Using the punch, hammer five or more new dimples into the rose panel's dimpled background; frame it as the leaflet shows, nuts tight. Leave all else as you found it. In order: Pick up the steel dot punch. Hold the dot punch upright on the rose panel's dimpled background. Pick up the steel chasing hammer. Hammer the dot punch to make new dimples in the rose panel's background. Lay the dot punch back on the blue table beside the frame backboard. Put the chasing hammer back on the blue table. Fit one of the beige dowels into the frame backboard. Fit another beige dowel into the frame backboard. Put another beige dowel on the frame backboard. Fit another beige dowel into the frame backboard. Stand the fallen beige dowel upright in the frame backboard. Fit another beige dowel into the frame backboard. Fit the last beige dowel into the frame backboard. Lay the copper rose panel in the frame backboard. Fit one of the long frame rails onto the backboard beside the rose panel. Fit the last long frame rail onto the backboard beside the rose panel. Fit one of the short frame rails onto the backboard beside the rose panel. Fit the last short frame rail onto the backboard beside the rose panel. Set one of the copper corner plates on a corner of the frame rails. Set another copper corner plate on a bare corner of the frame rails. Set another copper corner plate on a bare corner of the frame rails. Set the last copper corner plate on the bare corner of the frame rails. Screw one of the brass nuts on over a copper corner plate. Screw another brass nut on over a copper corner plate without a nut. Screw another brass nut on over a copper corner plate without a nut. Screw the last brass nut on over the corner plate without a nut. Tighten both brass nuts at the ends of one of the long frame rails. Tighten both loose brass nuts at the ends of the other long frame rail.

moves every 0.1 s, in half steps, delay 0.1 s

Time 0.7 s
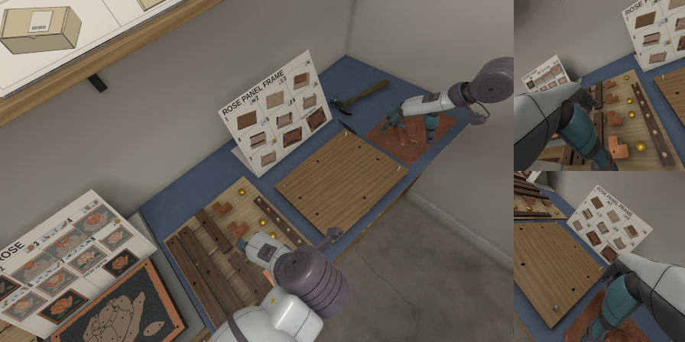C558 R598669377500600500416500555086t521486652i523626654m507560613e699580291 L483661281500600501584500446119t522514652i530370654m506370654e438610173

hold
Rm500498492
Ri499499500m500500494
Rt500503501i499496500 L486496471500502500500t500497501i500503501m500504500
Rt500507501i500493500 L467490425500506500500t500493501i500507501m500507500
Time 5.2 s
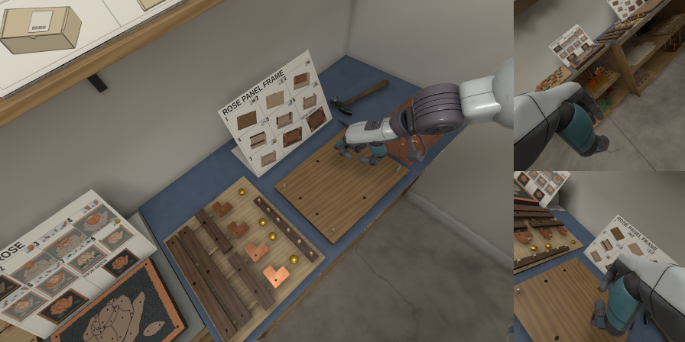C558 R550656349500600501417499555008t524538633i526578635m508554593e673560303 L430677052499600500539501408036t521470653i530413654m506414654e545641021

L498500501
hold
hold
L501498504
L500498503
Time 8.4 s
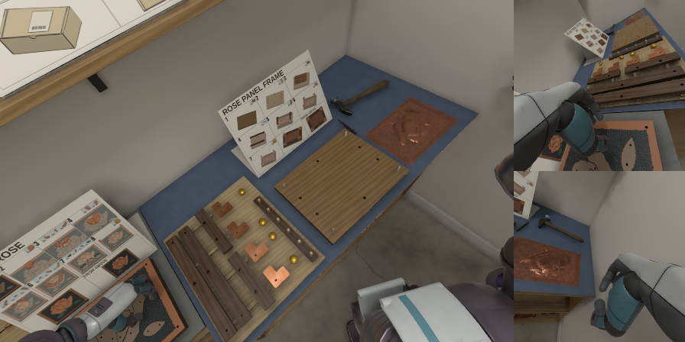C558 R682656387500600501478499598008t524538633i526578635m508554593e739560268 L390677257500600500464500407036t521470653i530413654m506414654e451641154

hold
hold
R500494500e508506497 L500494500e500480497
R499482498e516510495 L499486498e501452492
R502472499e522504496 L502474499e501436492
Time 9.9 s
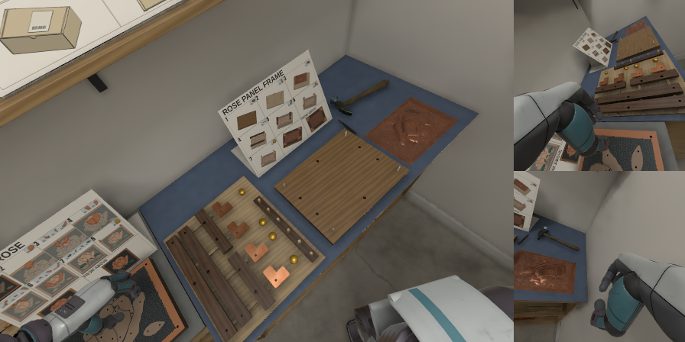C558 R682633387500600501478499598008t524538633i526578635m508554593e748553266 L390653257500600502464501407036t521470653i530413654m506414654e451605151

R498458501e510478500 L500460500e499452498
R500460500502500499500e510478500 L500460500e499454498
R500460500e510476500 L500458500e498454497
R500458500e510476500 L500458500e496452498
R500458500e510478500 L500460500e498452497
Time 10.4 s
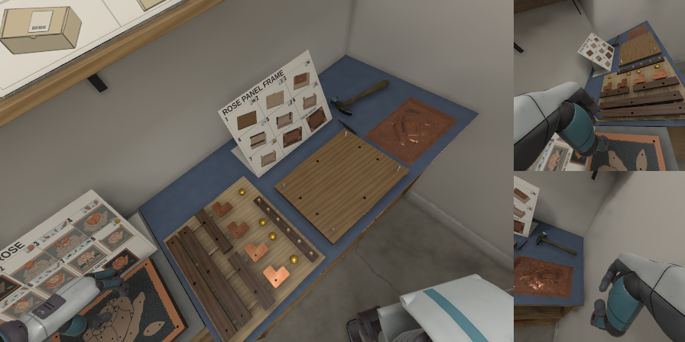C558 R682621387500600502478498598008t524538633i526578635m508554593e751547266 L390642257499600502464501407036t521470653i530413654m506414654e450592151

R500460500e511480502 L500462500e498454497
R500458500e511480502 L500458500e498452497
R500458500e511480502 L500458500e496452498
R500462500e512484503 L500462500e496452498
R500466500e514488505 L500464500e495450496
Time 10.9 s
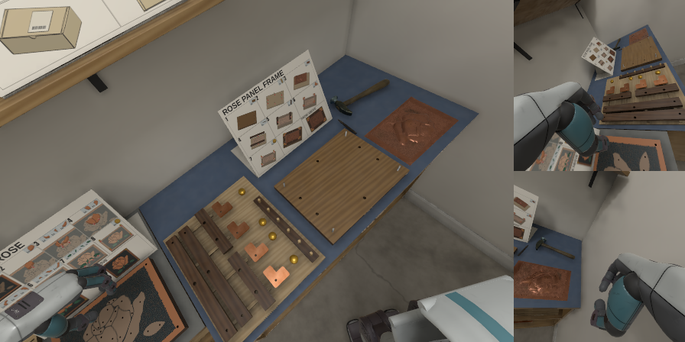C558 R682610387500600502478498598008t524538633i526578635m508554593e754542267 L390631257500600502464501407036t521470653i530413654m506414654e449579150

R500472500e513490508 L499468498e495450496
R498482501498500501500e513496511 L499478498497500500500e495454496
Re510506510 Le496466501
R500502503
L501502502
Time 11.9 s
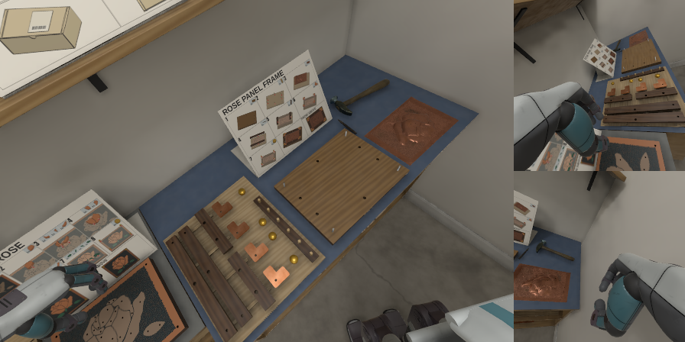C558 R682605387500600501479499598008t524538633i526578635m508554593e757542269 L390626257500600500464500407036t521470653i530413654m506414654e448569149

R501506502499500498500
R501512502e503516508
R501516502497502500500e506524508
R503522500e506528508
R502528503497504500500e507532512
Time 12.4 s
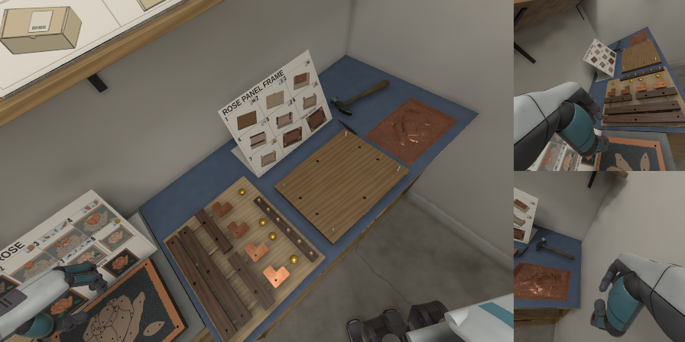C558 R682608387501600499479501598008t524538633i526578635m508554593e758546271 L390626257500600500464500407036t521470653i530413654m506414654e448569149

R502534503496504498500e508536514
R500540503496504498500e507542517
R498542504496504498500e507548520
R498548504494504499500e505556524
R496554505494506499500e505560524
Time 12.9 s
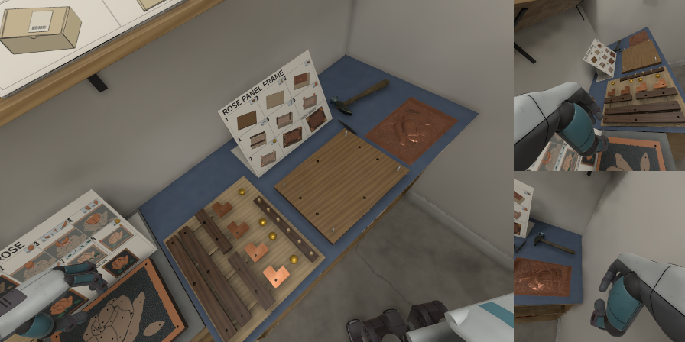C558 R683619388502600496483504598008t524538633i526578635m508554593e759558276 L390625257500600500464500407036t521470653i530413654m506414654e448569149

R492556506496506498500e503564525
R489556505498506497500e498564528
R486560505495506496500e496572532
R484562505495506496500
R479564505498508497500
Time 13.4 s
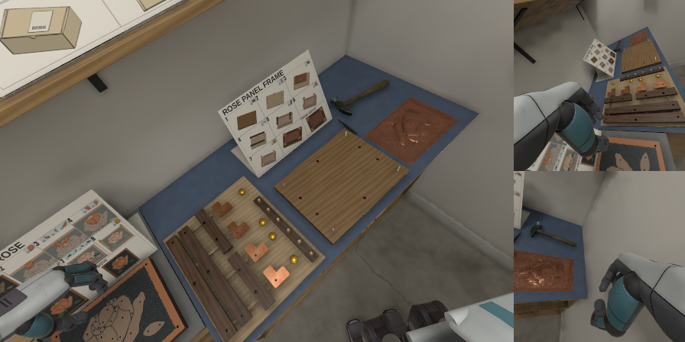C558 R680634389503600491489509599008t524538633i526578635m508554593e759576283 L390625257500600500464500407036t521470653i530413654m506414654e448569149

R474568504498508497500e488584531
R468564506496508495500e483584537
R464564504496508495500e477586539
R459560505499508496500
R454564501499508496500
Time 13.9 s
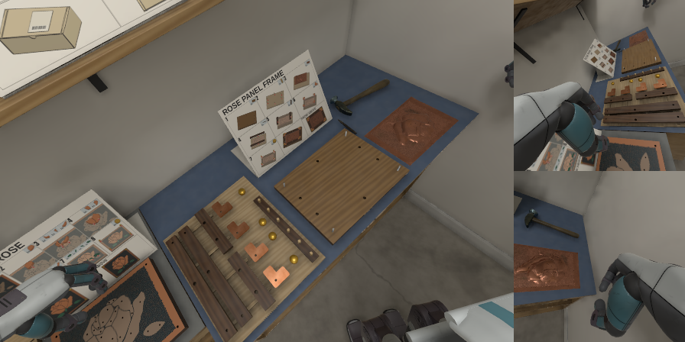C558 R672653391505599487497513599008t524538633i526578635m508554593e754599293 L390625257500600500464500407036t521470653i530413654m506414654e448569150

R450560502499508496500
R444556501499510496500
R440552502502510496500
R437548502502508496500
R434544498503508498500e445582530
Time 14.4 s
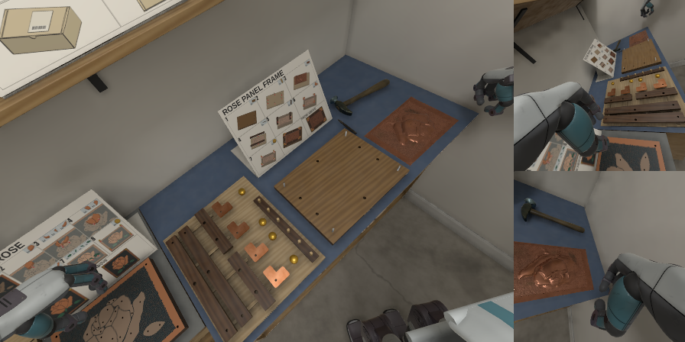C558 R657668391507599487506513599008t524538633i526578635m508554593e742622303 L390625257500600500464500407036t521470653i530413654m506414654e448569150

R432540498503510498500
R428536496503510498500
R428530496506510498500
R426526494506510498500e433566524
R427518492506510498500e429566522
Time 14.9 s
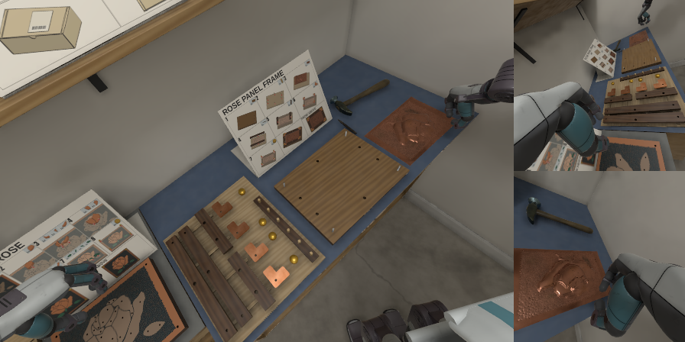C558 R638678391507599490516509598008t524538633i526578635m508554593e726642310 L390625257500600500464500407036t521470653i530413654m506414654e448569150

R426514490506510498500e432558522
R427512489507510500500e434552521
R430506489507508500500e434548518
R435504488506508501500
R436502487506510501500
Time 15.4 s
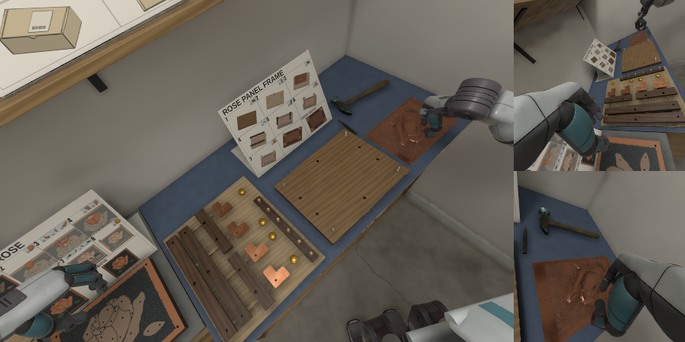C558 R619681388506600495525503597008t524538633i526578635m508554593e708656316 L390625257500600500464500407036t521470653i530413654m506414654e448569149

R439500485506508501500
R443496487507508502500
R448494486507508502500e445530506
R453494487506506501500e448528503
R458494486504506502500
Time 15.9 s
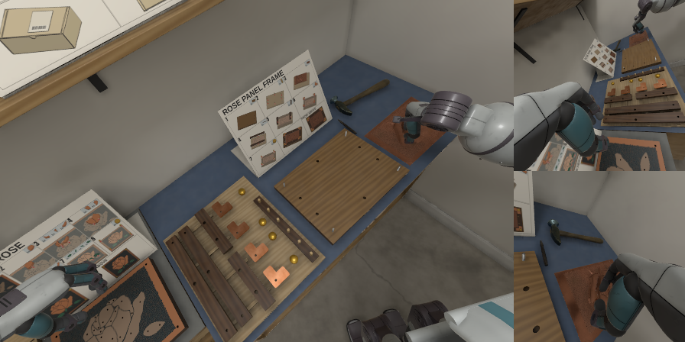C558 R603680385504600500532498595008t524538633i526578635m508554593e692664318 L390625257500600500464500407036t521470653i530413654m506414654e448569149

R463492490504506502500
R469492491504504502500
R472494493504504502500
R480496493
R485498493501502502500
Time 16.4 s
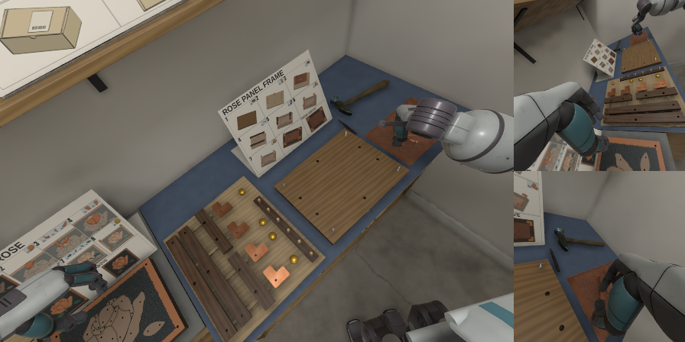C558 R594679383503600504537495593008t524538633i526578635m508554593e684667319 L390625257500600500464500407036t521470653i530413654m506414654e448569149

R490498497
R496498498
hold
R500500500
hold
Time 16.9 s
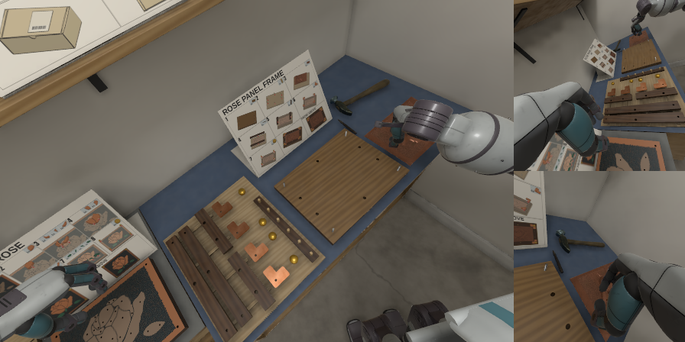C558 R592678382502600504537495593008t524538633i526578635m508554593e683667319 L390625257500600500464500407036t521470653i530413654m506414654e448569149

hold
R476500538511518512500
R452502577522536523500
R440504594522542526500e417522509
R442504594522542526500e414516511
R447506591523546525500e410514509
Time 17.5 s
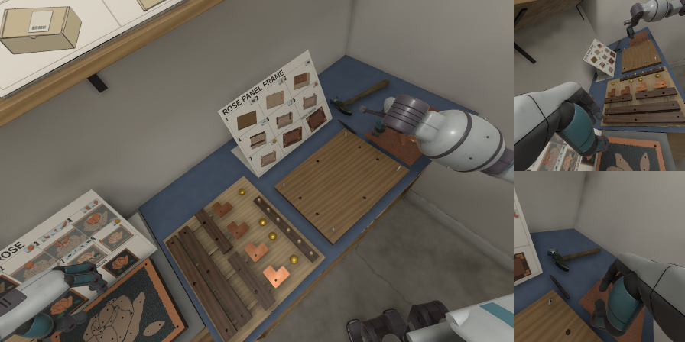C558 R580678401488597520563492577008t524538633i526578635m508554593e666672321 L390625257500600500464500407036t521470653i530413654m506414654e448569149

R453510581522552523500e403512506
R455514570519554523500e396508504
R454522556517554520500e393506499
R454538536512550513500e396504494
R457552519506542508500e410502489
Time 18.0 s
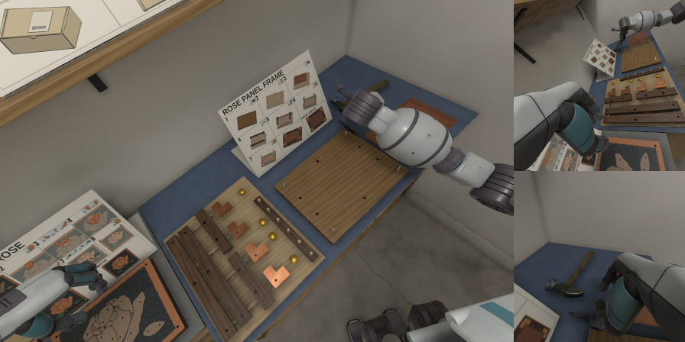C558 R568684418485590541592498538008t524538633i526578635m508554593e639674322 L390625257500600500464500407036t521470653i530413654m506414654e448569149

R473562507504524505500e447506485
R490560503e483512483
R500540500e499510488
hold
R500500500500500500500
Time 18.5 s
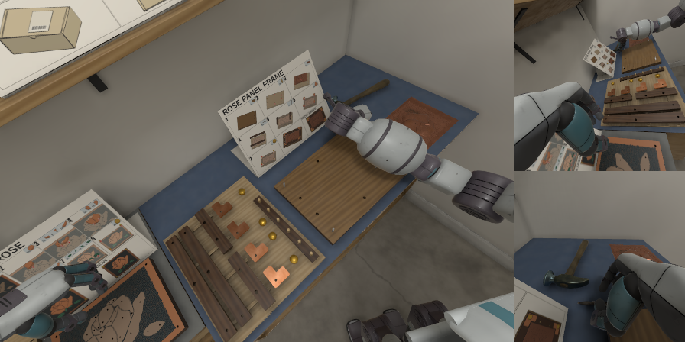C558 R565695420488589544596499528008t524538633i526578635m508554593e632675319 L390625257500600500464500407036t521470653i530413654m506414654e448569149

hold
R499504498496500498500
R500518500477502489500
R501534502460502482500
R498532501469500488500
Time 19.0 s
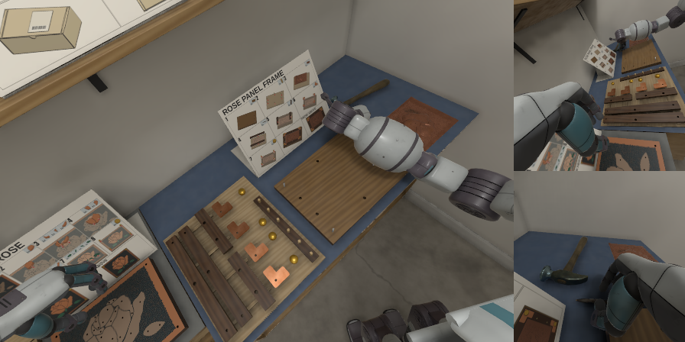C558 R565699419495595530596497527008t524538633i526578635m508554593e627672322 L390625257500600500464500407036t521470653i530413654m506414654e448569149

R499526498t500501500i500499500
R500514497497500500500t500505500i500496500
Rt500504501
Ri500496501
Rt499502501i500496501
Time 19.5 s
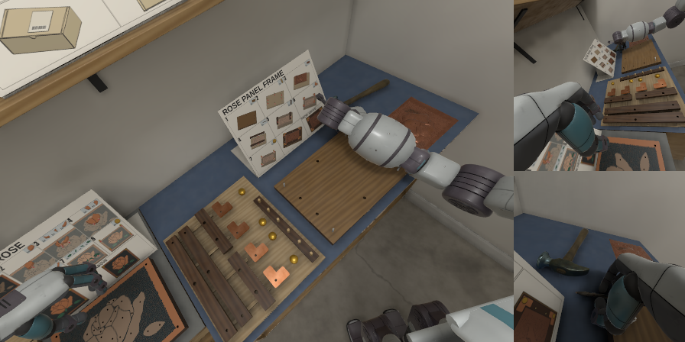C558 R565702418496597524596497528002t525542633i527575635m508554593e625671322 L390625257500600500464500407036t521470653i530413654m506414654e448569149

Rt499502500i500495500
Rt500503501i501494500
Rt500503501i501495500
Rt500503501i500499500
Rt500501499i501498498
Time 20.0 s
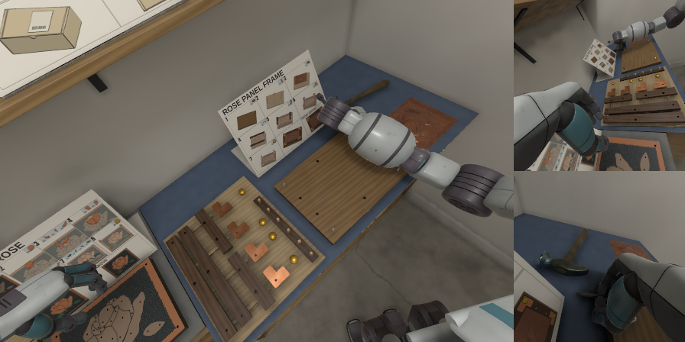C558 R565702418496597524596497528000t525544633i527569636m508554593e625671322 L390625257500600500464500407036t521470653i530413654m506414654e448569149

Rt500504497i501495496m500500496
Rt500506496i501492495
Rm500500496
Rt500507497i501493497m500500496
Rm500500496
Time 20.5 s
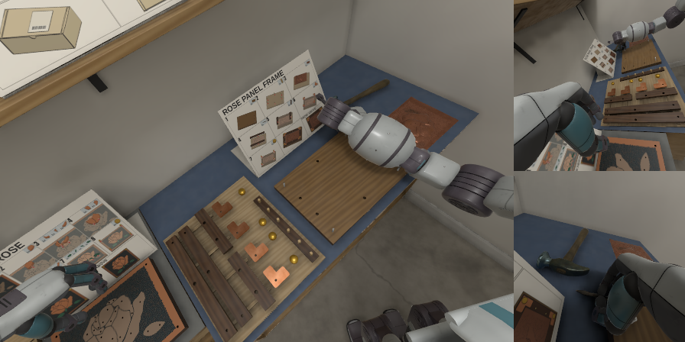C558 R565703418496597524596497528000t525544632i528568634m509554587e625671322 L390625257500600500464500407036t521470653i530413654m506414654e448569150

Rm500500496
Rm500500496
R501502502
R501496502m500500496
R500486500
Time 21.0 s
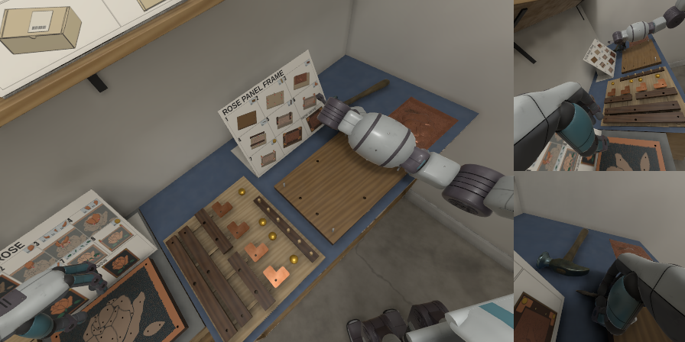C558 R565702419496597524596497528000t524544632i527568635m509555582e625671322 L390625257500600500464500407036t521470653i530413654m506414654e448569149

R500472500t501505499i501496498m500501497
R498462501t500502500i500498499e484500495
R500452500e458510473
R499446498t501503499e443514463
R502442499498494497500t501504498i501496498e445508469
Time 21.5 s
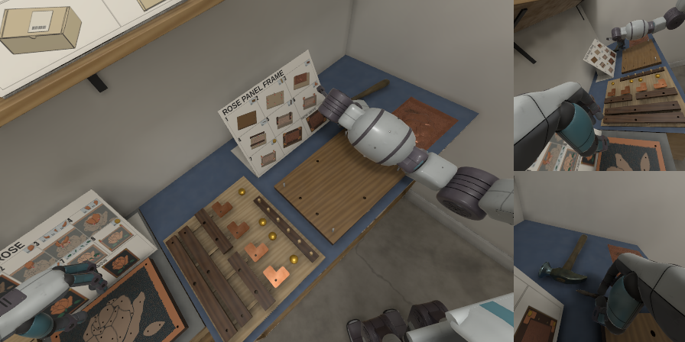C558 R565691418496597524596497528000t524544633i527568635m509556579e618672318 L390625257500600500464500407036t521470653i530413654m506414654e448569149

R503444500490484493500e455500479
R504460502480468490500t501505497i501495497e480494500
R504480505472456486500t501506497i501494497e506488518
R504494505468450484500t501507497i501493496e517486527
R501496504467448485500
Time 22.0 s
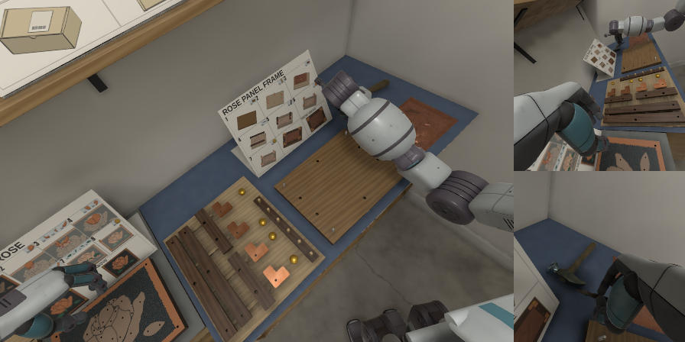C558 R566683418502600503582497557000t525545632i527568635m509556579e614670319 L390625257500600500464500407036t521470653i530413654m506414654e448569149

R500498503467448485500t501508497i502492496
R500498503468448486500
R500498503466448488500e509480526
R501500502465450486500
R498502501468450486500
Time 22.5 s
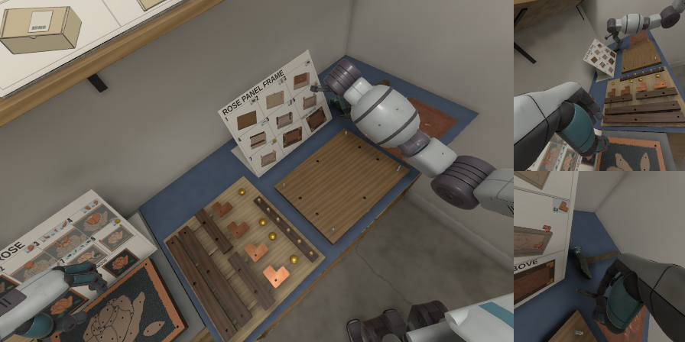C558 R567682417522595476546512588000t525545633i528568636m509556579e617665328 L390625257500600500464500407036t521470653i530413654m506414654e448569149

R500502500466448488500
R499502498466448488500
R499502498467448489500
R499502498467448489500
R500502497467450489500
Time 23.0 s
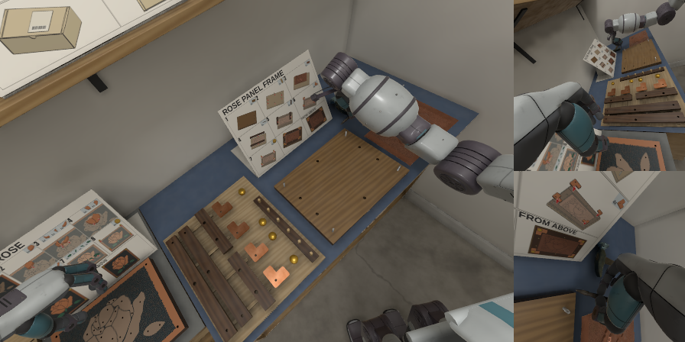C558 R568682417548580465504538592000t525545633i528568636m509556579e619658335 L390625257500600500464500407036t521470653i530413654m506414654e448569149

R499502496469454491500
R498504497471456491500e508474524
R498502497471456491500e528458542
R501502494469452491500e526454543
R502502493466450490500e523454538
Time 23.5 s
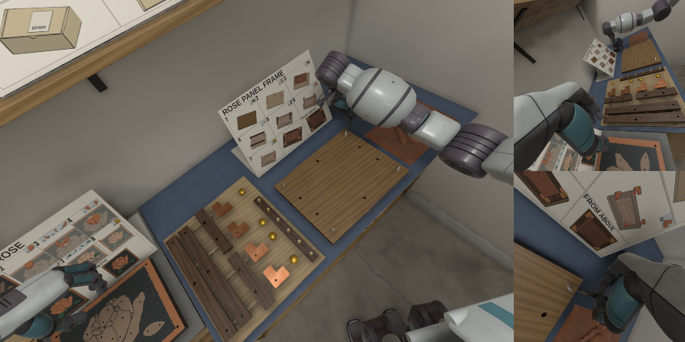C558 R568682416571564471472564571000t525545633i528568636m509556579e623649344 L390625257500600500464500407036t521470653i530413654m506414654e448569149

R501502492465450493500e522448541
R501502492464450494500e526442543
R501500492463450497500e524440539
R503502490463450500500e519440536
R504500492461450501500e515438534
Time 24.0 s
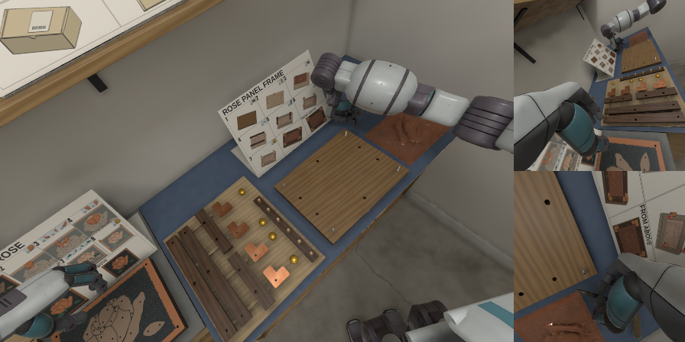C558 R569682414585552490452584526000t525545633i528568636m509556579e629633354 L390625257500600500464500407036t521470653i530413654m506414654e448569149

R504502492460452500500e507438530
R506502491462452498500e503440528
R503498490463450500500e501438524
R506498491461450501500e498442521
R507498490461452504500e501464512
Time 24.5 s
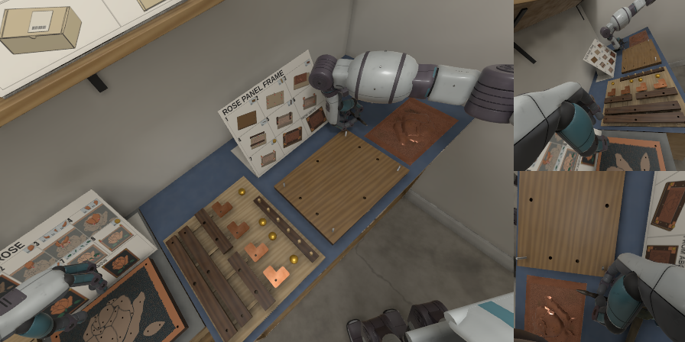C558 R571682413585551514455584471000t525545633i528568636m509556579e629617361 L390625257500600500464500407036t521470653i530413654m506414654e448569149

R509498491460454510500e509476509
R509500491461454514500e514476509
R508496494461454514500e513480508
R510496493461454514500e508476507
R509496496461454514500e505480506
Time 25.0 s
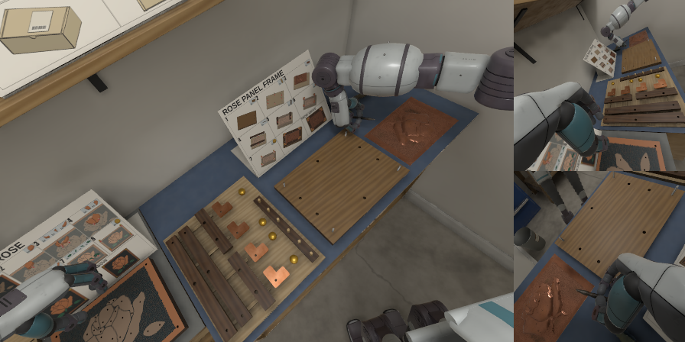C558 R573682411569567527470561426000t525545633i528568636m509556579e632611363 L390625257500600500464500407036t521470653i530413654m506414654e448569149

R509496496461454514500e502476506
R511502495459454515500e504480505
R512492499464454522500e515480507
R513496498464456529500e529478509
R514496499465460533500e535482507
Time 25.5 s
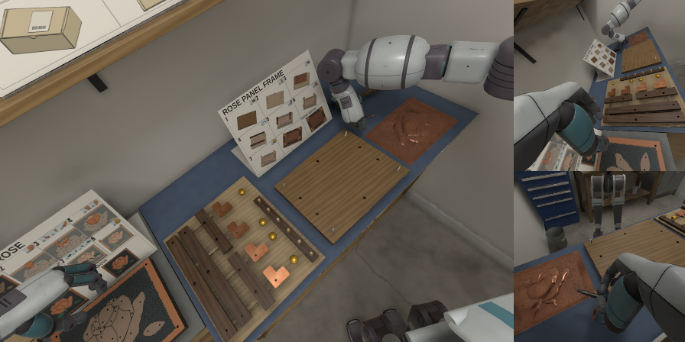C558 R574682411542587525501527404000t525545633i528568636m509556579e636605365 L390625257500600500464500407036t521470653i530413654m506414654e448569149

R514498499466460535500e534498502
R513502501466460535500e526496501
R511508502465460533500e513494501
R511518502470466530500e504504499
R507530500478476521500t501507497i500494497e499518496
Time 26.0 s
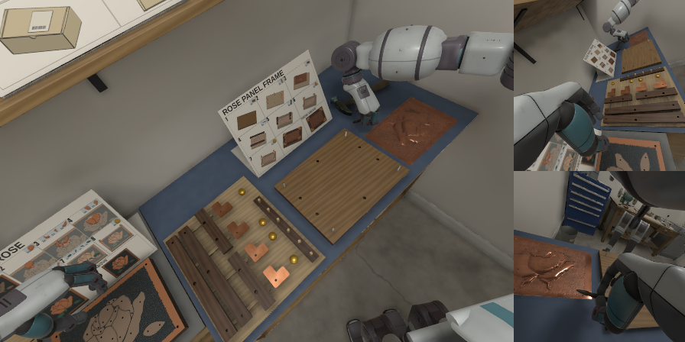C558 R576684410506600503532501405000t525545633i528568636m509556579e642604366 L390625257500600500464500407036t521470653i530413654m506414654e448569149

R504542499488486511500t501504498i499496498
R502550499i500497498
R500538500
Ri501496498
R500502500i500497499
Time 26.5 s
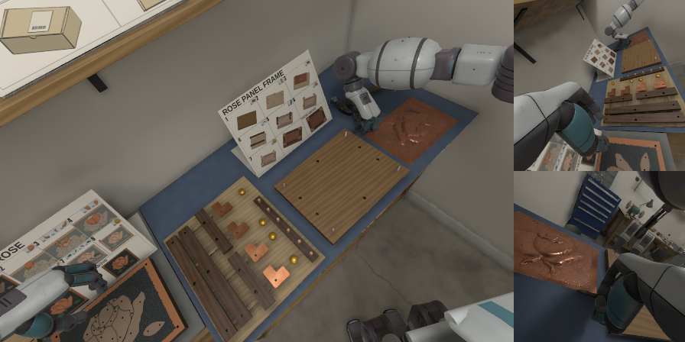C558 R577694409501600498538497407000t525545633i528568636m509556579e640610364 L390625257500600500464500407036t521470653i530413654m506414654e448569149

hold
Rm500500501
R500504500
R501512502
R501518502501498502500
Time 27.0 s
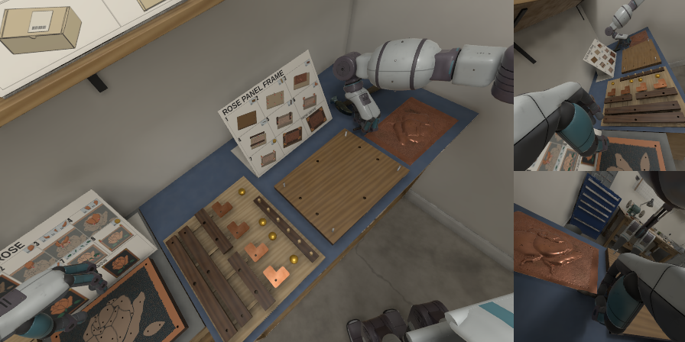C558 R577695409502600498538498407000t525545633i527568636m509555579e639611364 L390625257500600500464500407036t521470653i530413654m506414654e448569149

R500518500
R500514500
R500512500
R500508500t500502499i500498499
Rt499500500i500499500
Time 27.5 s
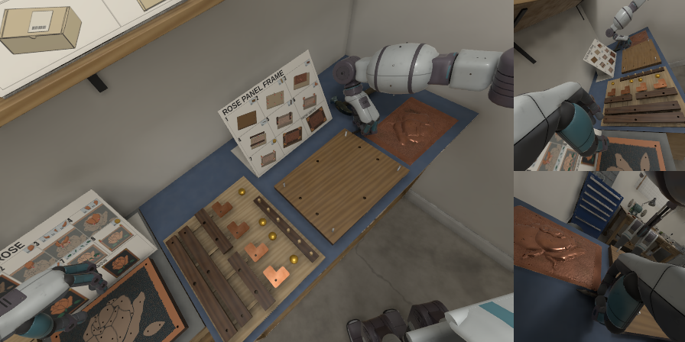C558 R577699410501600499538499408000t525545633i527568636m509556579e639612364 L390625257500600500464500407036t521470653i530413654m506414654e448569149

Rt500499500i500501500
hold
Rt500498500i500502500
Rt500498500i500502500
Rt500494500i499506500m500500501
